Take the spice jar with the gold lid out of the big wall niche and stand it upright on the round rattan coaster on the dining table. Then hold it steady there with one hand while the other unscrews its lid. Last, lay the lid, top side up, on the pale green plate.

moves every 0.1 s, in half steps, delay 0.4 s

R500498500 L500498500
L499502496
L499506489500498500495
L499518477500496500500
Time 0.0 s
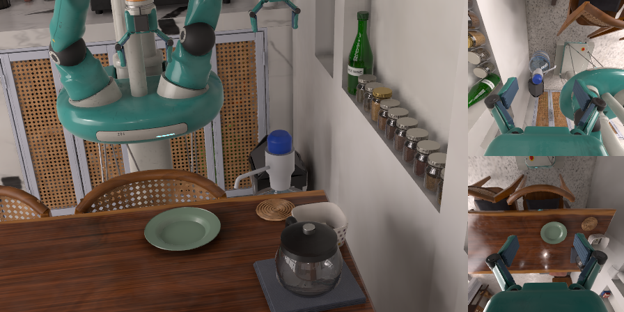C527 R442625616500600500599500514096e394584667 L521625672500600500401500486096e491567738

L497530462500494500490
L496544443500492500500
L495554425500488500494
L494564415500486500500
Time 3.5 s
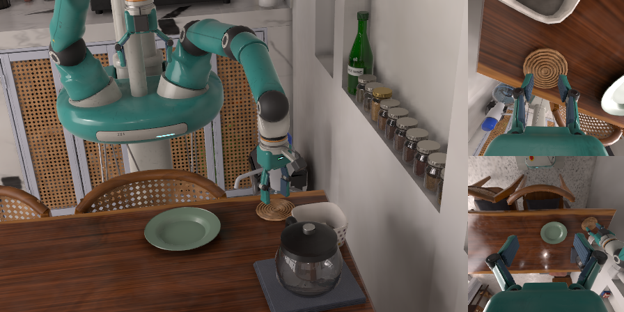C527 R442625616500600500599500514096e394584667 L515702588500600500416500446046e497627656

L501510502
L502518501
L502524501
L502526501
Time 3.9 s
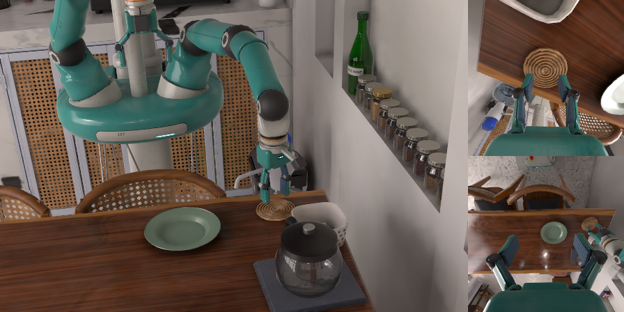C527 R442625616500600500599500514096e394584667 L515702588500600500416500446046e497627656

L502524501
L502518501
L499514502
L491506503
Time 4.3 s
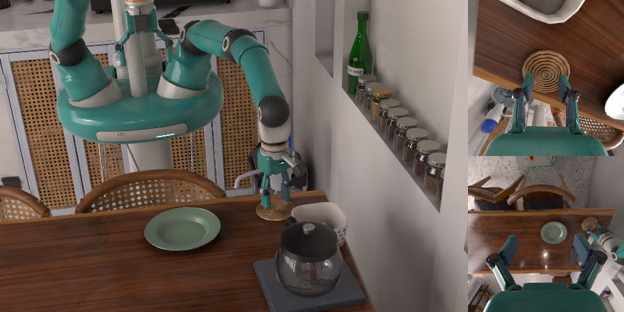C527 R442625616500600500599500514096e394584667 L516708588500600500416500446046e498631655

L480506504
L467506505
L460506509
L462506508
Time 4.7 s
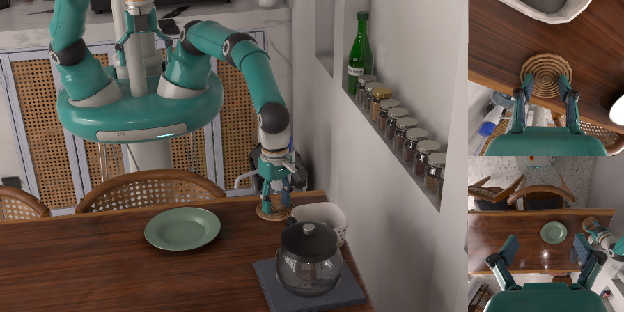C527 R441625616500600500599500514096e394584667 L515710588500600500416500446046e498632655

L471506508
L482506505
hold
hold
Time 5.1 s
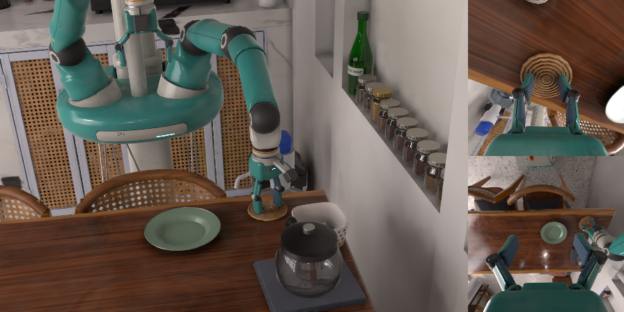C527 R441625616500600500599500514096e394584667 L509710589500600500416500446047e496627656

L495498503
L495484503
L501460504500498500500
L507438511498496499503
L522424530498490499503
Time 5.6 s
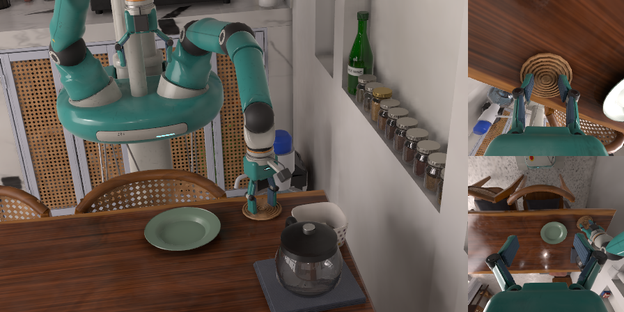C527 R442625616500600500599500514096e394584667 L507710590500600500416500446046e496626656

L538420547498482499504
L557428567499474498500
L567442583499468498503
L571448590499464498500
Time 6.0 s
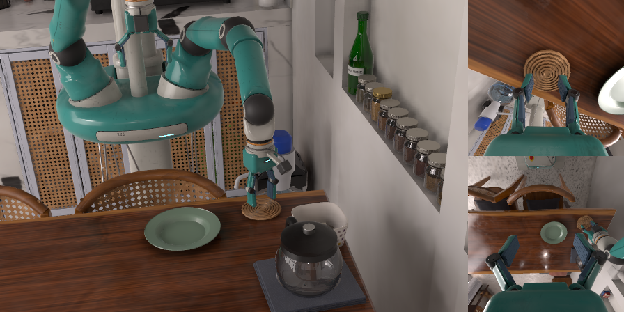C527 R442625616500600500599500514096e394585667 L507703590500600500417500445046e496620658

L571450590499464498500
L572452588499466498500
L572452588499466498505
L574450589499466498500
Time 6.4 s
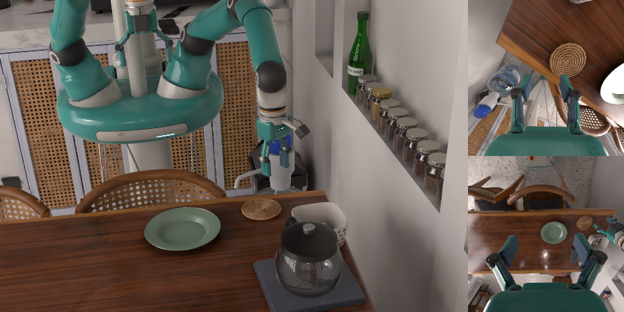C527 R441625616500600500599500514096e394585667 L520688606502600498430500429053e505600674

L574450589499466498503
L572452588501466496500
L571452590501464496500
L571452590501464496500
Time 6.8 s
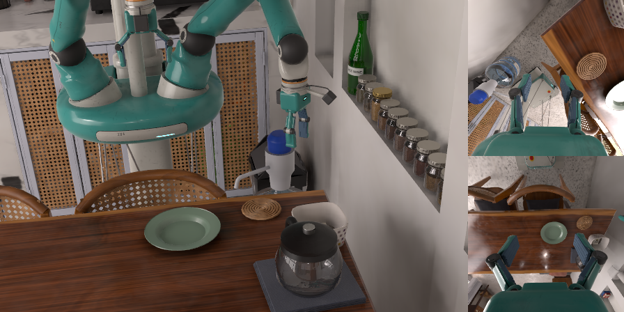C527 R442625616500600500599500514096e394585667 L536678625505600497450500413058e510589690

L574452589499466496505
L574452589499466496500
L572454586501466496500
L577464579501470496500
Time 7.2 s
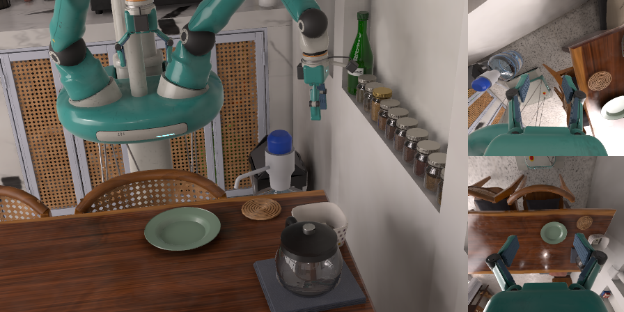C527 R442625616500600500599500514096e394584667 L549669641507600497471500404061e512584701

L581476570501474496500
L586492555501480498500
L585508538502486499503
L572516524502492499500
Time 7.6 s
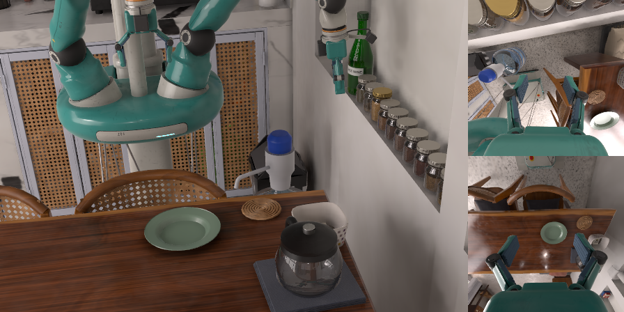C527 R441625616500600500599500514096e394584667 L565660660510599499496499400066e513580711

L555518512501496498500
L536512506
L522506504
L512502503
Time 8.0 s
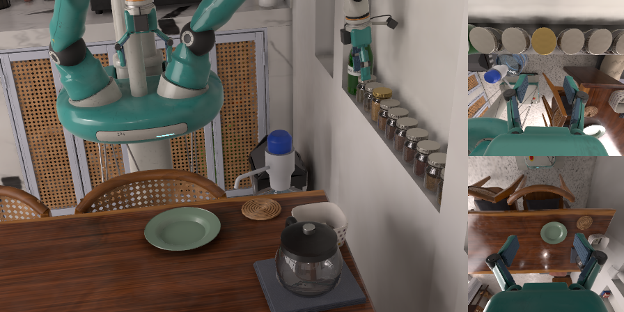C527 R442625616500600500599500514096e394584667 L584658672511599501512500401066e521587712

L506500502
hold
hold
hold
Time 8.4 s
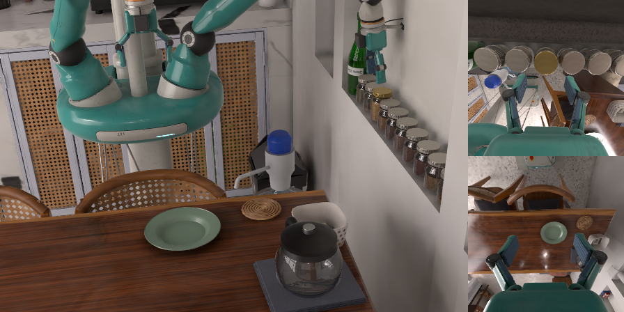C527 R442625616500600500599500514096e394584667 L591661674512599501513500401069e525591711

L502504501
L506512502
L512524503
L515532505
L512534503
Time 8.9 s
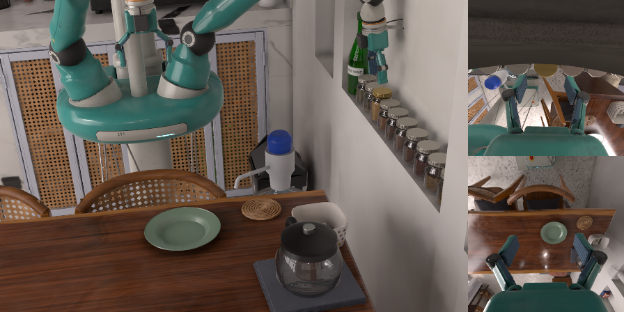C527 R442625616500600500599500514096e394584667 L592661674512599501513500401069e525591710

L506530502
L502522501
L499514502
L499506502
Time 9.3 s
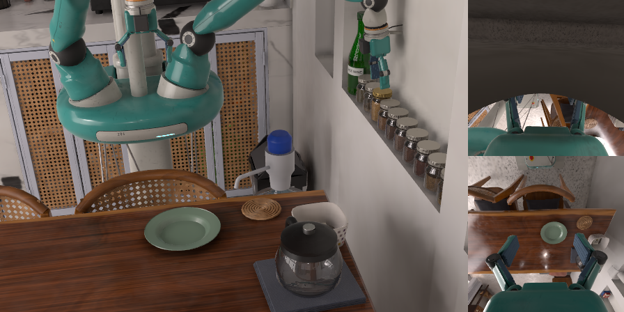C527 R442625616500600500599500514096e394584667 L594667674512599502513500401069e527595710

hold
hold
L500498500500500500460
L500498500500500500460
